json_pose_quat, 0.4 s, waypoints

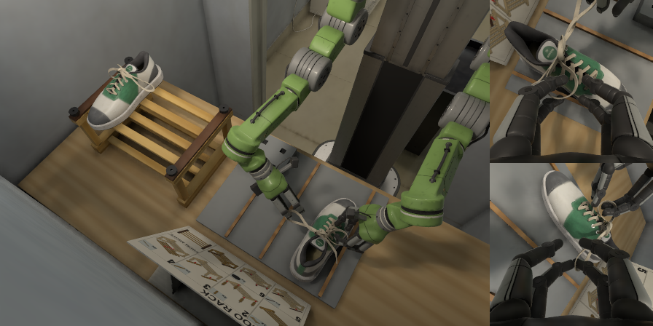R 523 -72 116, 1 64 -77, 58 62 53, 23, tips 18 -20 147, 18 19 147, -18 8 146, -18 -2 141. L 508 77 102, 18 -42 -89, -92 -40 0, 20, tips 19 23 147, 18 -13 146, -18 -19 146, -18 20 146. Base. Camera 880 50 1024, -39 -30 -87, -55 84 -4
{"right": {"position": [0.523, -0.072, 0.116], "rotation": [0.099, -0.290, -0.894, -0.328], "gripper": 0.023, "thumb": [0.018, -0.020, 0.147], "index": [0.018, 0.019, 0.147], "middle": [-0.018, 0.008, 0.146], "ring": [-0.018, -0.002, 0.141]}, "left": {"position": [0.508, 0.077, 0.102], "rotation": [0.129, 0.813, -0.533, 0.197], "gripper": 0.020, "thumb": [0.019, 0.023, 0.147], "index": [0.018, -0.013, 0.146], "middle": [-0.018, -0.019, 0.146], "ring": [-0.018, 0.020, 0.146]}, "base": [0.000, 0.000, 0.000]}

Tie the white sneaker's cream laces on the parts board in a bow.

{"right": {"thumb": [0.018, -0.019, 0.147], "index": [0.018, 0.020, 0.147], "middle": [-0.018, -0.003, 0.140], "ring": [-0.018, 0.002, 0.139]}, "left": {"position": [0.504, 0.070, 0.096], "rotation": [0.124, 0.826, -0.510, 0.205]}}
